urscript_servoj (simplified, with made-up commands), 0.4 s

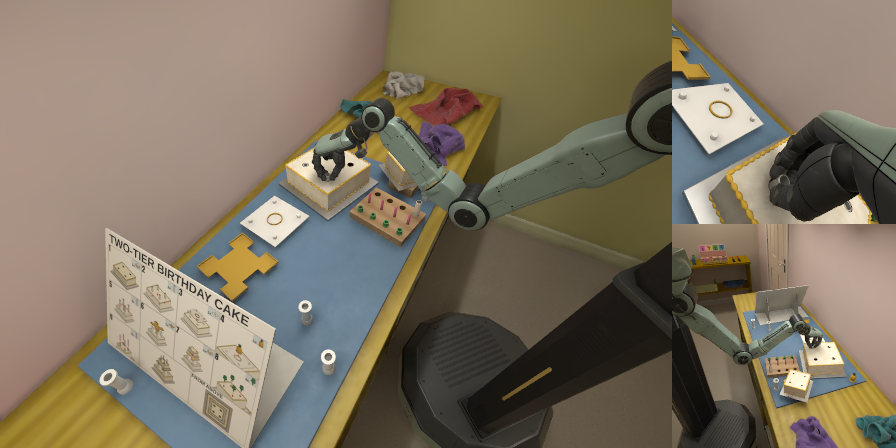R joints -34 26 99 10 -86 -13, 579 404 123, 4 4 -100, 64 77 5, 6, tips 19 45 148, 31 68 150, 8 71 149, -14 52 67. Torso joints 618. Base. Camera -168 654 790, 62 -23 -75, -35 -94 -1
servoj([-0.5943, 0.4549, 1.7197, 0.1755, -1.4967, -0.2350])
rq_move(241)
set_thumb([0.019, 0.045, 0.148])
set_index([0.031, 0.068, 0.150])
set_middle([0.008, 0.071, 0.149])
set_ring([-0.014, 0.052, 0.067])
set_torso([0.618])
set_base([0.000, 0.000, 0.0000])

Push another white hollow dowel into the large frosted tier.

rq_move(236)
set_thumb([0.019, 0.043, 0.148])
set_index([0.031, 0.070, 0.150])
set_middle([0.008, 0.072, 0.149])
set_base([0.000, 0.000, 0.0004])
